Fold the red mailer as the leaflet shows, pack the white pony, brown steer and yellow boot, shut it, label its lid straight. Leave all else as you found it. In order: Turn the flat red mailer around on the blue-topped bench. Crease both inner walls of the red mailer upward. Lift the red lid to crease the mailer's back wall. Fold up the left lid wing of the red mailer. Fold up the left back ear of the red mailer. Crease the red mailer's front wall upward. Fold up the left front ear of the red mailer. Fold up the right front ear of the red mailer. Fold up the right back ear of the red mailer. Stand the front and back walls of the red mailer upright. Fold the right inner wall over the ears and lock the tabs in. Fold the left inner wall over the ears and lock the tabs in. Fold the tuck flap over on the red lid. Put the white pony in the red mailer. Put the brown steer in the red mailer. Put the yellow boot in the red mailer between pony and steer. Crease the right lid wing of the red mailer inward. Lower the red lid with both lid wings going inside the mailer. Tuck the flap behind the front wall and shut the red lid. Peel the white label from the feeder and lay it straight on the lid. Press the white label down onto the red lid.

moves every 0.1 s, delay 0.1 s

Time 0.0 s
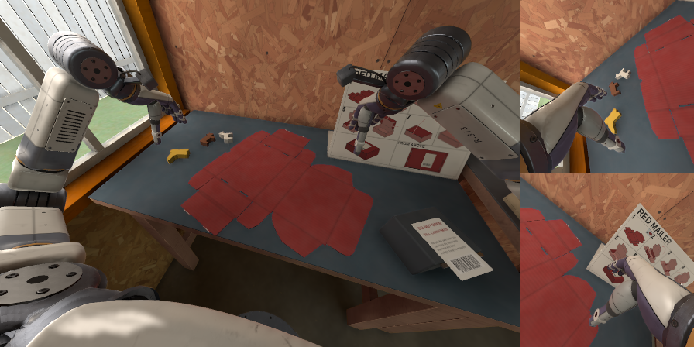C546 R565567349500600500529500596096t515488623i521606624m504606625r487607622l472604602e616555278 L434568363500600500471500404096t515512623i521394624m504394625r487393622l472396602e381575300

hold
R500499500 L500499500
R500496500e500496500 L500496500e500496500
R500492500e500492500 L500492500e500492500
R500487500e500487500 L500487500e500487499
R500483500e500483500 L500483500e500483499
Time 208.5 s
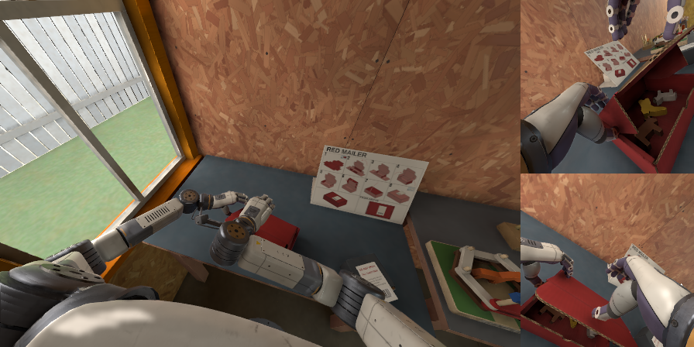C545 R497631328515594531540466585078t515500625i521593625m504593625r487594622l472595607e554622268 L480661351555583495424548457050t515485624i521421625m504419625r487419622l473417609e391609283

hold
Lt491518499
R499502502 L498510499t491519499i500502500
R499502503
Lt491519498
hold
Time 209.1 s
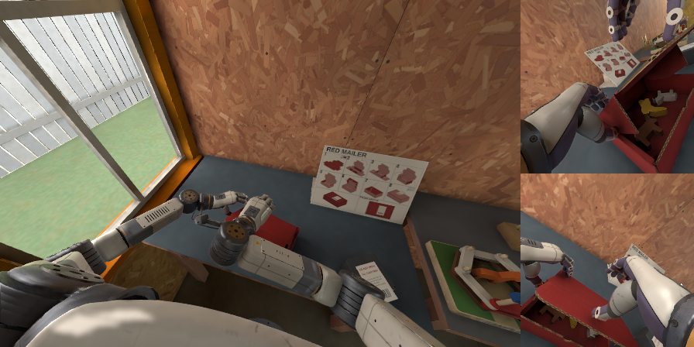C545 R497631329515594531540466585078t515500625i521593625m504593625r487594622l472595607e554622268 L481661351555583495424548457050t515485625i521421625m504419625r487419622l473417609e391609283

R499501502 Li500501500
hold
R499502501
R497505497e502497504 Lt491518498
R494510493501501500500e503496506
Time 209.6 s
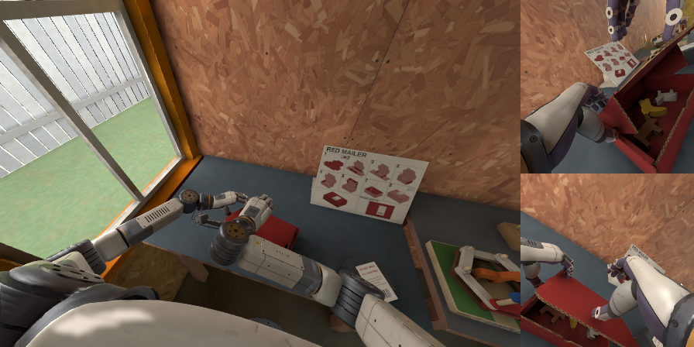C545 R497631329515594531540466585078t515500625i521593625m504593625r487594622l472595607e554622268 L480661351555583495424548457051t515485624i521420625m504419625r487419622l473417609e391609282

R493517490e501499501 Lt492517498
R492523489499501500500 Lt492516499
R493526489498500500500t500499499 Lt492515499i500500501
R493526490497500501500 Lt493514499i500499501
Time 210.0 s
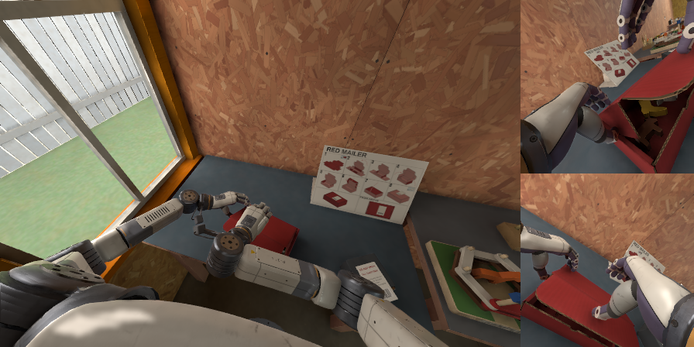C545 R494638324515594531542465584076t515501625i521593625m504593625r487594622l472595607e555622268 L480662351555583495423548457050t515485623i521421625m504419625r487419622l473417609e391609282

R494527492 Lt493514498i500499500
R495528493497500501500 Lt494513498
R495528494t500498500
R496528495t500498500 Li500499500
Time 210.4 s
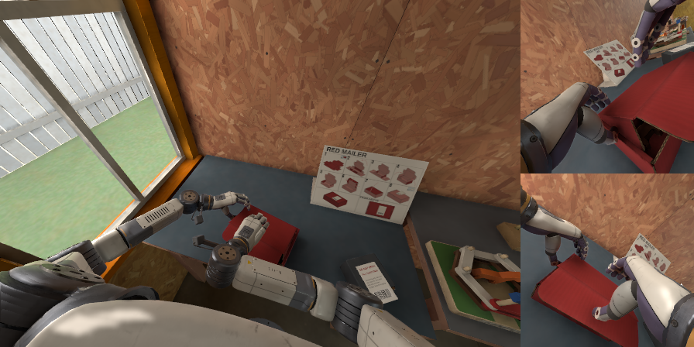C545 R492648320514595528542469585077t515501624i521593625m504593625r487594622l472595607e554626263 L480662351555583495423548457050t515485621i521420626m504419625r487419622l473417609e391609282

R496527496t500498500
R498527497 Lt495512500
R498523498
R499520500
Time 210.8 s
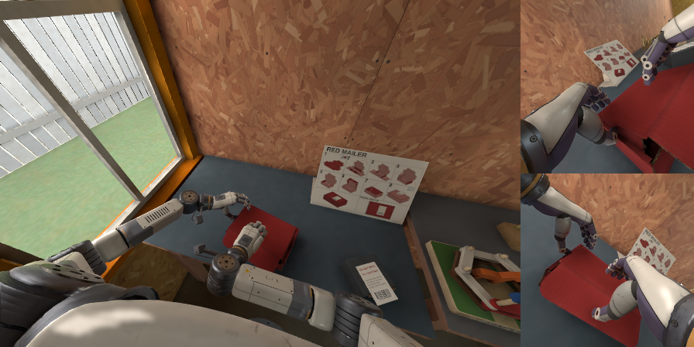C545 R491659318514595528542469585078t515500624i521593625m504593625r487594622l472595607e553628259 L480662351555583495423548457051t514485621i521420626m504419625r487419622l473417609e391610282

R500517501t499499500
R500516502 Lt496512501
R501514503502500499500 Lt497512501
R502512505504500498500
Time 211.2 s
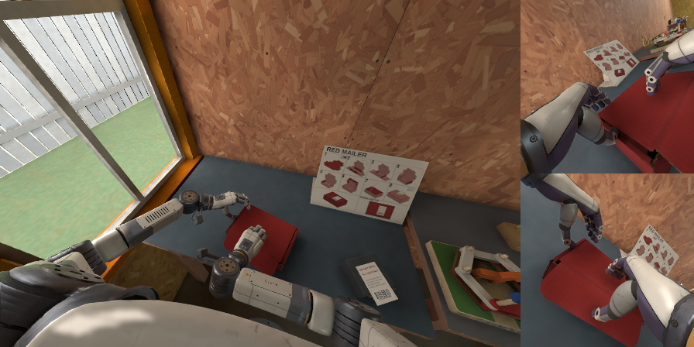C545 R491665318514595528542469585079t515499624i521593625m504593625r487594622l472595607e553629256 L480662351555583495423548457051t514485621i521420626m504419625r487419622l473417609e391610282

R503508506506500497500 Lt497513500
R504504508507500497500t500502501
R504501508506499498500 Lt498513500
R504499508
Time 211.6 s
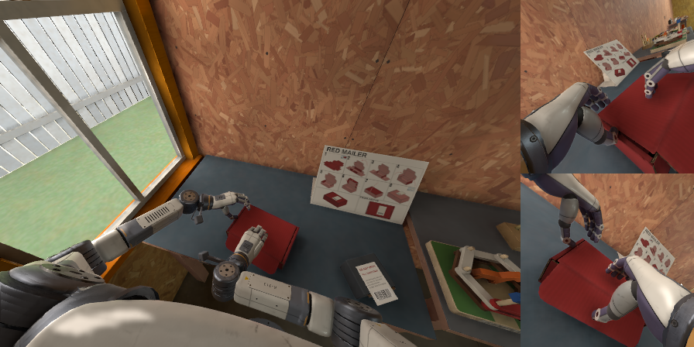C545 R492667320517592535541461582081t514497624i521593625m504593625r487594622l472595607e553629256 L480662351555584495423548457051t514485621i521420626m504419625r487419622l473417609e391609282

R504496508t501504501
R504494508499501500500t502505501 Lt499513501
R502496506t502506501 Lt500513501
Rt503506500
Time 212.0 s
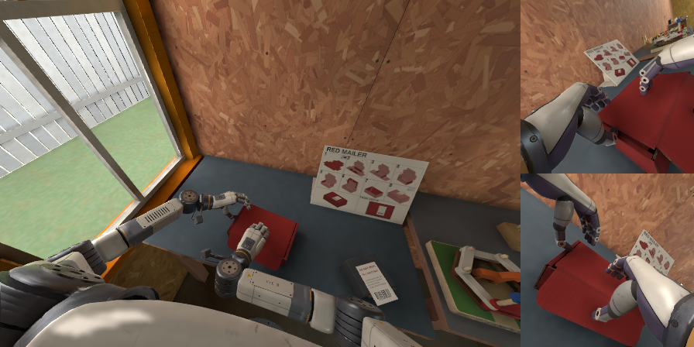C546 R494666323518592536540460582080t513497624i521593625m504593625r487594622l472595607e554629257 L480662351555584495423548457051t513485621i521420626m504419625r487419622l473417609e391610282

Rt503507500 Lt501513501
hold
hold
Rt503505501 Lt502513501
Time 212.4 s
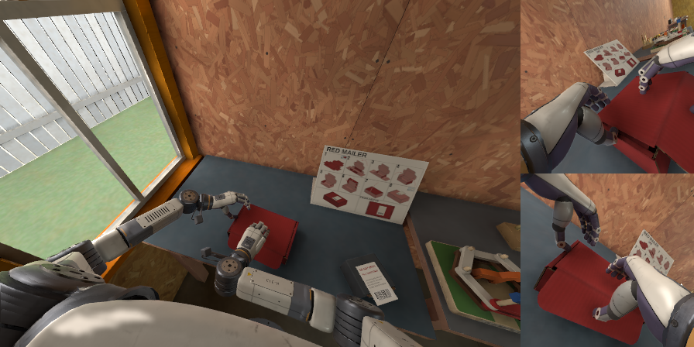C546 R494666323518592536540460582077t514500624i521593625m504593625r487594622l472595607e554629257 L480662351555584495423548457051t514485621i521420626m504419625r487419622l473417609e391609282

Rt503504501 L501502499
L501493500500501500500
L508488504501503501500
Rt503502500 L520489509503506502500
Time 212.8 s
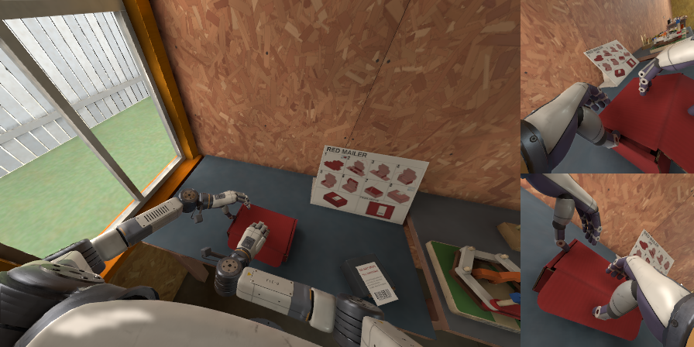C546 R494666323518592536540460582075t516503625i521593625m504593625r487594622l472595607e554628257 L480660351554584495423547458061t515495622i521420626m504419625r487419622l473417609e391609282

Rt501500500 L532492514504510504500t500494502e520501530
Rt501499500 L539497517505512505500t500490502e529502536
Rt500498500 L541499519506513506500t500490502
Rt499497500 L542500518506513506500
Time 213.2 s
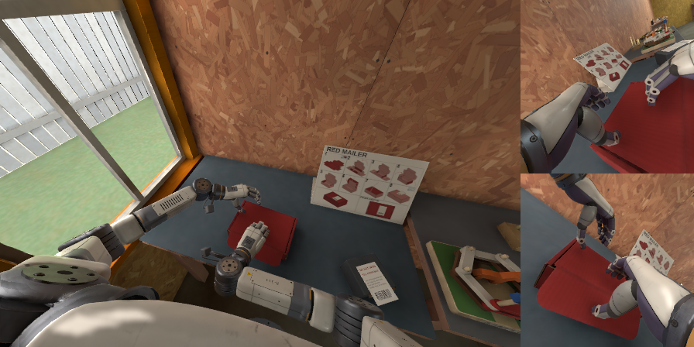C546 R494665323518592536540460582074t517504625i521593625m504593625r487594622l472595607e554629257 L493658357549587493415545472056t516491624i521420626m504419625r487419622l473417609e397609292

Rt499497499 L541500518506513506500
Rt498496499 L542500518506513506500
L536504514505510505500
L522504508503506503500
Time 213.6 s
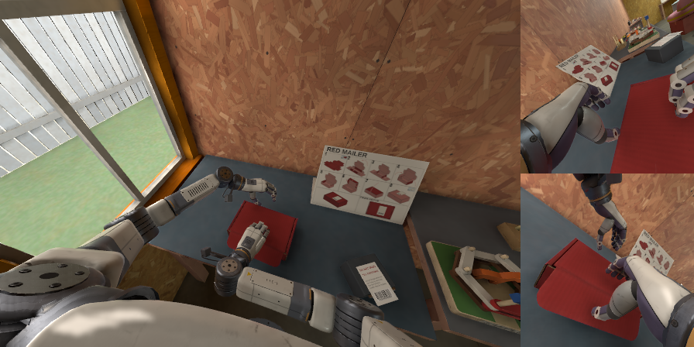C546 R494666323518592536540460582077t516501624i521593625m504593625r487594622l472595607e554629257 L509658363540591492409539491053t516487624i521420626m504420625r487419622l473417609e414610306

Rt499498500 Lt499500500
hold
Rt499499500 L498500499
Rt499499500
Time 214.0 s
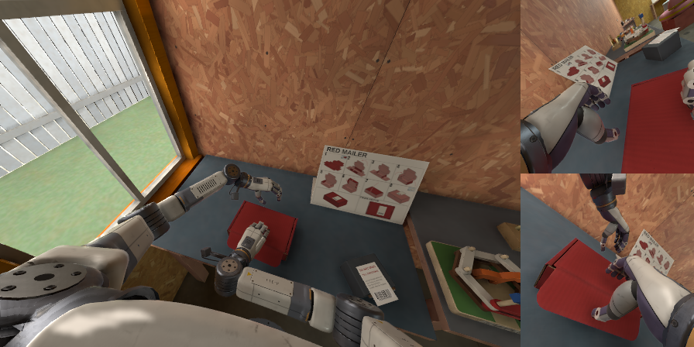C546 R494666323518592536540460582078t515500624i521593625m504593625r487594622l472595607e554629257 L513659364538592492408538495053t515487625i521420626m504420625r487419622l473417609e421609309

hold
Rt499500500
R501499499 L505505501500501500500
R501498498 L510511501500502501500
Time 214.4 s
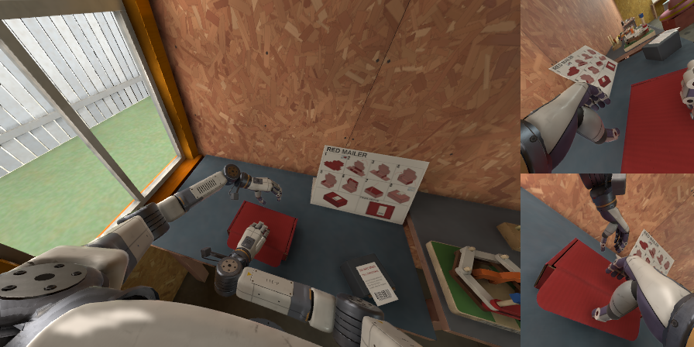C546 R494666323518592536540460582079t515499624i521593625m504593625r487594622l472595607e554628257 L512659364538592492408538495053t515487625i521420626m504420625r487419622l473417609e420610309

R502498499500499500500 L513518500
L510521497
Rt500501501 L504519493
L498511490501500500500
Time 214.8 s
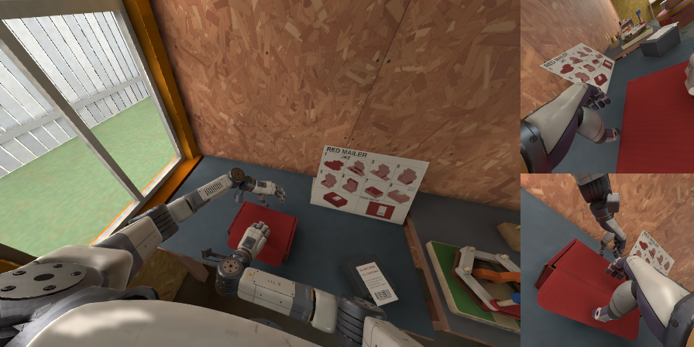C546 R494665322517592536540460583078t514499624i521593625m504593625r487594622l472595607e555629257 L516666364537592491407537496053t515487625i521420626m504420625r487419622l473417609e426611309

L497504492
hold
R500501500t501503500 Lt503501500
Rt501504500 Lt503502500
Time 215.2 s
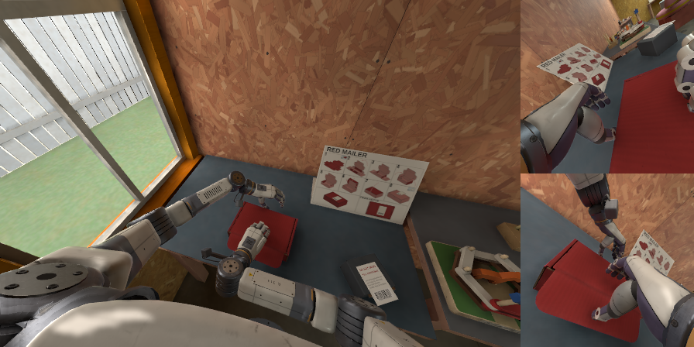C546 R494665322517592536540460583080t514498625i521593625m504593625r487594622l472595607e555629257 L516668362537592493407537497051t513485624i521420626m504420625r487419622l473417609e426613308

hold
Rt501504500 Lt503502500
Rt501504500 Lt504503500
R501501501499500500500
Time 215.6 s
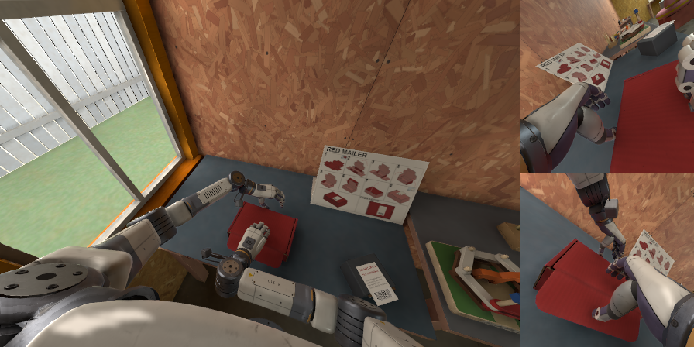C546 R494665322517592536540460583078t514499624i521593625m504593625r487594622l472595607e555629257 L516668362537593492407537497051t514485624i521420626m504420625r487419622l473417609e425613308

R502504503497500501500t502504500
R503506504496500502500
R504504506499500501500
R504501507t501503501 Lt503503501
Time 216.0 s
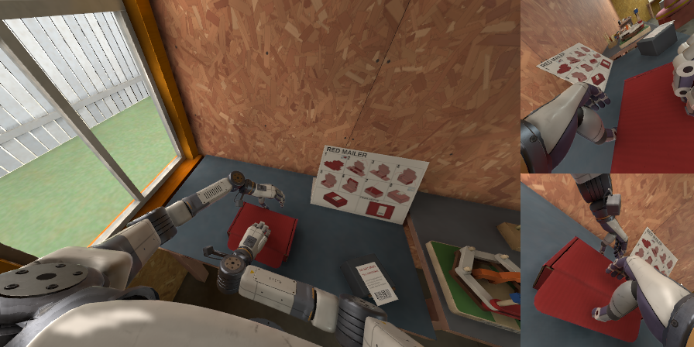C546 R495666323516593532540464584078t516500624i521593625m504593625r487594622l472595607e555629257 L516668362537593492407537497052t515486624i521420626m504420625r487419622l473417609e425613308

R504497509t500504501
R503494509499500500500
R503491508t500507501 Lt503503500
R503488507499501501500t500507501
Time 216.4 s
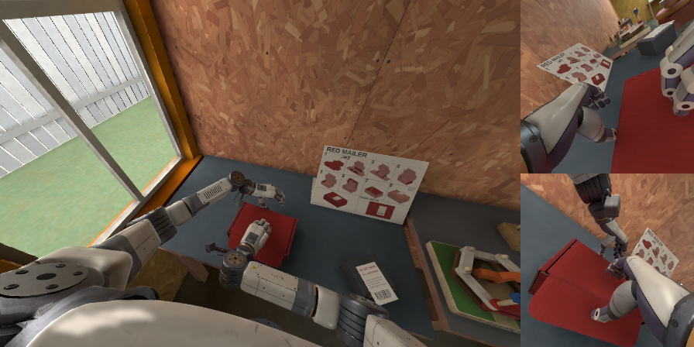C546 R496665326515594532540465584080t516498624i521593625m504593625r487594622l472595607e556628258 L516668362537593492407537497052t515487625i521420626m504420625r487419622l473417609e425613308

R503487506499501501500t500506501
R503485506
R502485506
R502484506e503495509
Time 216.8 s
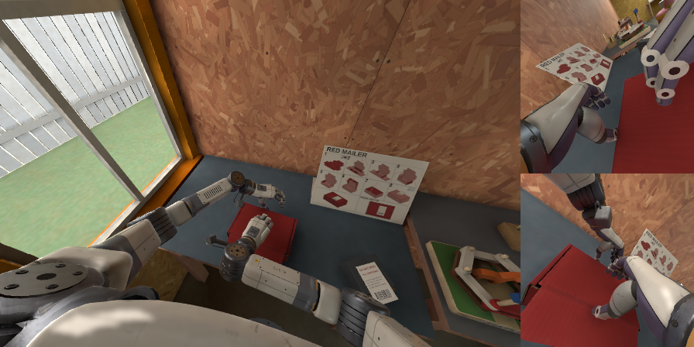C546 R497659328515594531541466584075t515503625i521593625m504593625r487594622l472595607e557627259 L516668362537593492407537497054t516488625i521420626m504420625r487419622l473417609e425613308

R502484506t500501500e503493511 Lt501501500
R502485506t499500500e505491514 Lt501500500
R503489507t499498499e505491514 Lt500499500
R503493508e505492513
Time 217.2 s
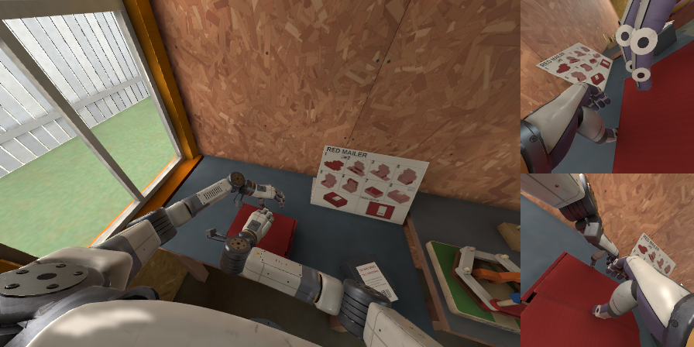C546 R498653330515594531541466584074t515504625i521593625m504593625r487594622l472595607e558625263 L516668361537592492407537497054t517489625i521420626m504420625r487419622l473417609e425613307

R503497508t500497499 Lt499499499
R503500507
Rt500498500 Lt498499500
R501500502t500498500
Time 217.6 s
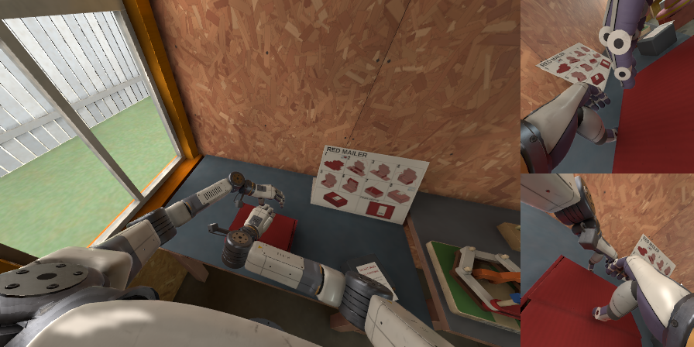C546 R499652333515594531541466584077t515501624i521593625m504593625r487594622l472595607e559622267 L516668361537592492407537497053t516488624i521420626m504420625r487419622l473417609e425613307

hold
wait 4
R500500498
hold
hold
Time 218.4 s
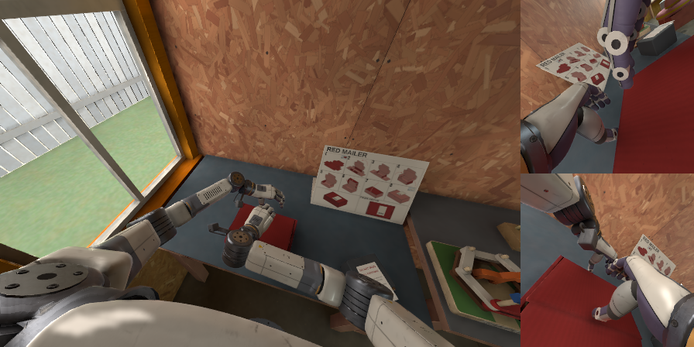C546 R499652333515594531541466584078t515500624i521593625m504593625r487594622l472595607e560622267 L516668361537592492407537497053t515487624i521420626m504420625r487419622l473417609e425613307

hold
R500496500495499502500t501499501e504494508
R501492500491498504500e508488515
R501488501489498505500e509484519
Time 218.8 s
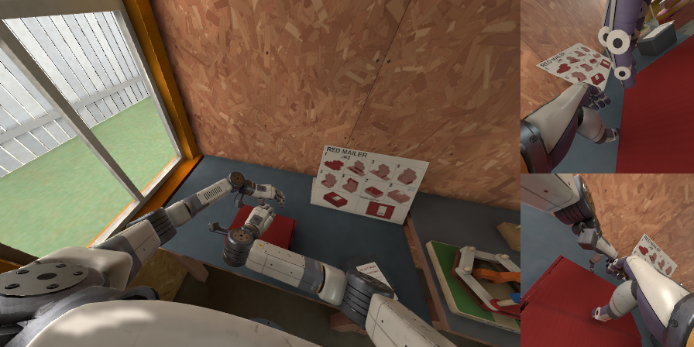C546 R499651333513595527541470586078t515500625i521593625m504593625r487594622l472595607e560622268 L516668361537592492407537497053t515487624i521420626m504420625r487419622l473417609e425613307

R502489501489499505500t500501500e508485517
R500492501e504490511
R500497500497500501500
Rt499500499
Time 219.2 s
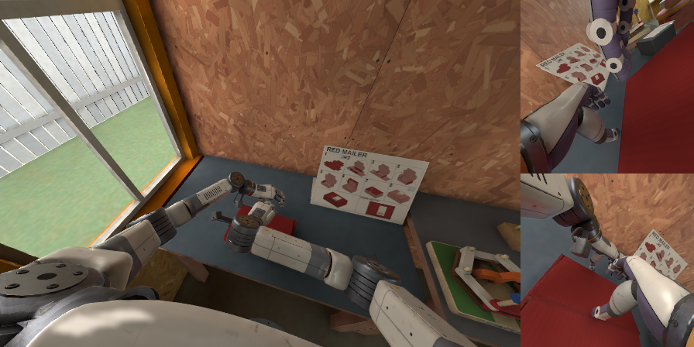C546 R499648332507598516541482589077t516501625i521593625m504593625r487594622l472595607e563617274 L516668361537592492407537497053t515487624i521420626m504420625r487419622l473417609e425613307

hold
hold
hold
R501500503493499503500 L499500499
R502500507486498506500e504492508 L499500497
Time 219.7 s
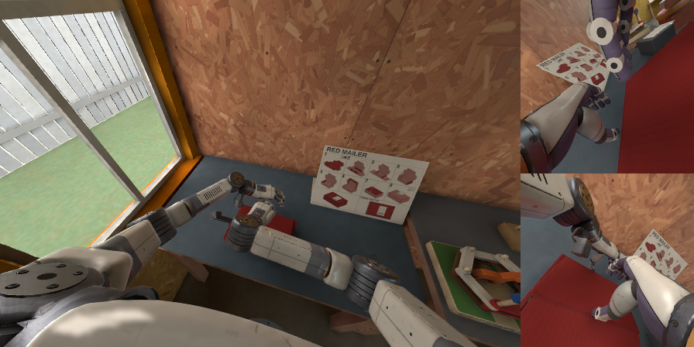C546 R499648332507598516541483589077t515501624i521593625m504593625r487594622l472595607e563616274 L516668361537592492407537497053t515487624i521420626m504420625r487419622l473417609e425613307

R503499509483498508500e507487514 L499500497
R502499509484498507500e506488512 L499501497
R501499505489498505500 L499501498
hold
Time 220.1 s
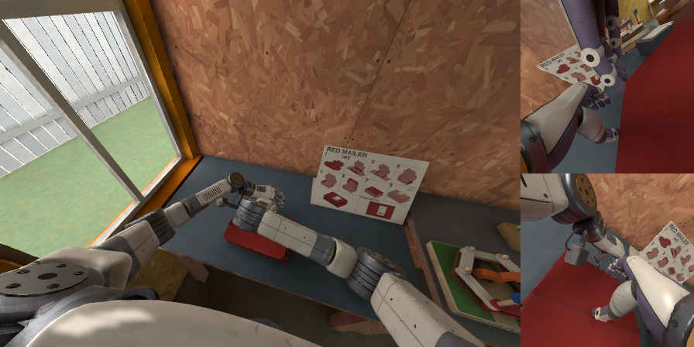C546 R500648334498600496540504592077t515501624i521593625m504593625r487594622l472595607e565613278 L515668360537592492407537497053t515487624i521420626m504420625r487419622l473417609e424613307

hold
hold
hold
hold
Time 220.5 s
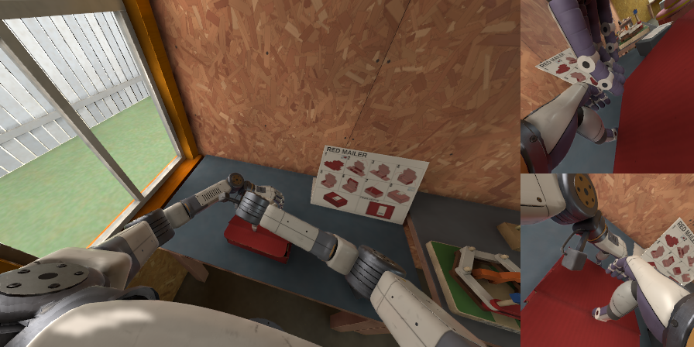C546 R500647335496600491538509592077t515501624i521593625m504593625r487594622l472595607e565612278 L515668360537592492407537497053t515487624i521420626m504420625r487419622l473417609e424613307

hold
hold
L499499499
hold
hold
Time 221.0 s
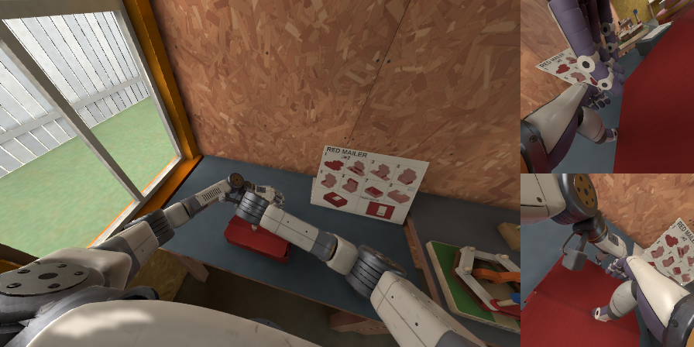C546 R500647335496600492538509592077t515501624i521593625m504593625r487594622l472595607e565612278 L515668360537592492407537497053t515487624i521420626m504420625r487419622l473417609e424613306

hold
R499503496499500500500t500507500i500494500m500494500r500494500l500495502
R497506492498500501500t500513500i500488500m500488500r500488500l500489502
R496508491497500501500t500513500i500488500m500488500r500488500l500489502
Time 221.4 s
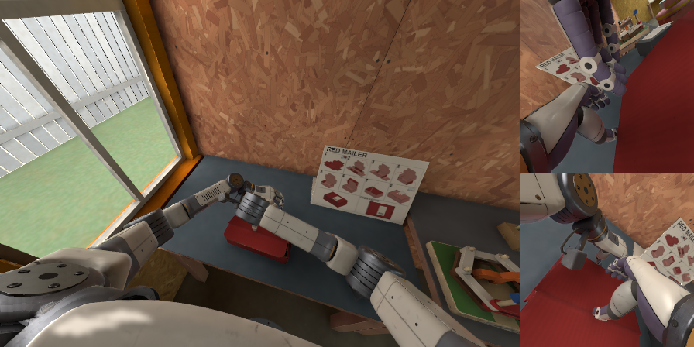C546 R499648334496600491538510592070t515504624i521589626m504590625r487591622l472592608e565612278 L515668360537592492407537497053t515487624i521420626m504420625r487419622l473417609e423613306

R497508492496500501500t500512500i500489500m500488500r500488500l500488500
R498508493496500501500t500510500i500488500m500488500r500488500l500489500
R498508494497500502500t500509500i500489500m500489500r500489500l500490500
R498508494497500502500t500507500i500494500m500495500r500495500l500495500
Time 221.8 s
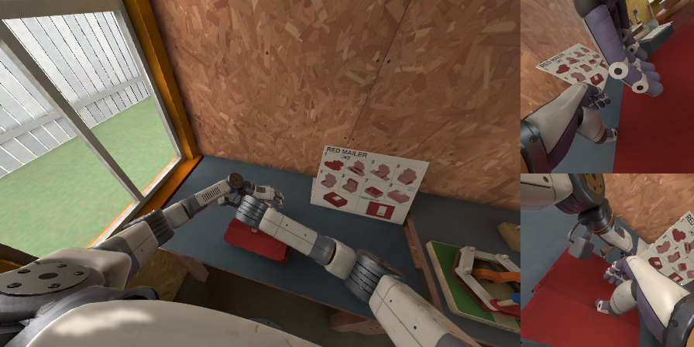C546 R498651330494599486538515591039t515519624i521573626m504573625r487574622l472576609e564614276 L515668360537592492407537497053t515487624i521420626m504420625r487419622l473417609e424613306

R498508494497500502500t500502500i500497500m500497500r500497500l500497500
R498508494496500501500t500502500m500499500
R498508494497500501500t500504499i500496499m500498500
R497508494497500501500t501513497i500492498m500496499
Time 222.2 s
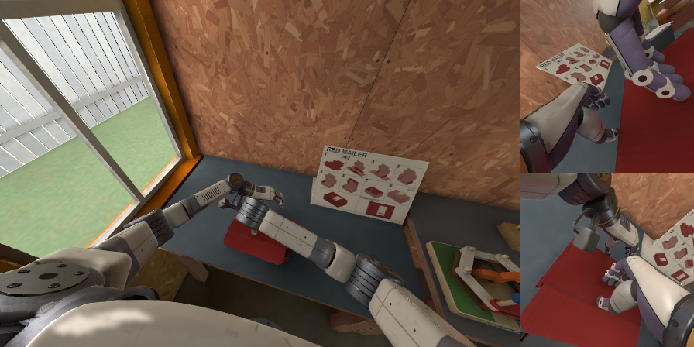C546 R497654328492598482538520590030t515523624i521569626m504569625r487570622l472572609e564616275 L515668360537592492407537497053t515487624i521420626m504420625r487419622l473417609e423613306

R497508494497500501500t500500501i500501500m500501500
R498505496496500501500m500501501
R499502497496500502500t500492502m500502501
R499500498497500502500t500495501e503496504
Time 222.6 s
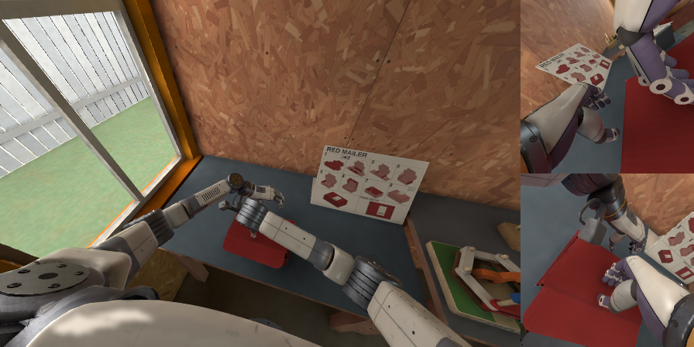C546 R496656326491597477537525589027t515526625i521568625m504569626r487570622l472571609e563617273 L515668360537592492407537497053t515487624i521420626m504420625r487419622l473417609e423613306

R500500499497500501500e504494506
R500500501496500501500t500499500e504492508
R500501501495500502500t500501499e503494507
R500500501
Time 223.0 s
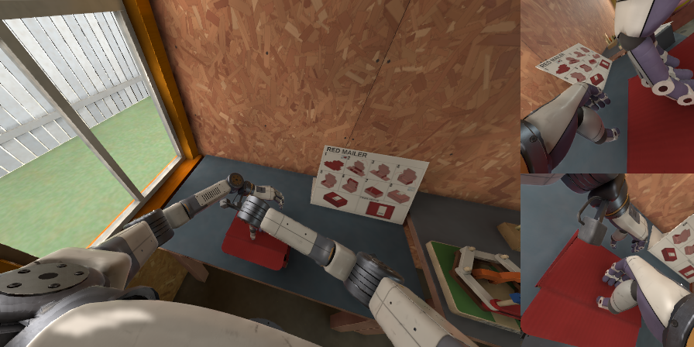C546 R496657325489596473537529588030t515523625i521569625m504569626r487570622l472571609e564615275 L515668360537592492407537497053t515487624i521420626m504420625r487419622l473417609e423613306

R500500500498500501500
hold
R500500500m500501500
hold
R499500499t500488500i500512500m500513499r500512500l500512500
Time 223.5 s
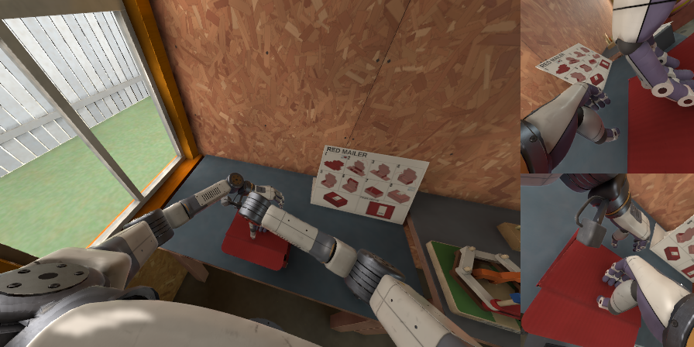C546 R496656325487594470536533587029t515524624i521569625m504569625r487570622l472571609e565614276 L515668360537592492407537497053t515487624i521420626m504420625r487419622l473417609e423613306

R498499496t500476500i500524500m500528499r500523500l500520499
R498498495t500467499i500532499m500540497r500528501l499525495
R499497495t500474498i500532495r500522500l501518494
R499497497t500486498i500516497m500524495l501511495
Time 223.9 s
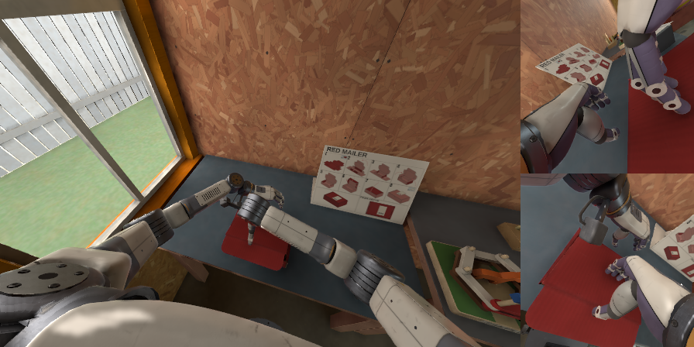C546 R495656324487594470536533587089t515496624i521598625m504602624r487596623l472595607e565614276 L515668360537592492407537497053t515487624i521420626m504420625r487419622l473417609e423613306

R499497498i500504499m500514497r500508499l500506497
R499497498i500497502m500504501l500504498
R499496497501500500500m500491504r500504499
R499497497m500488504
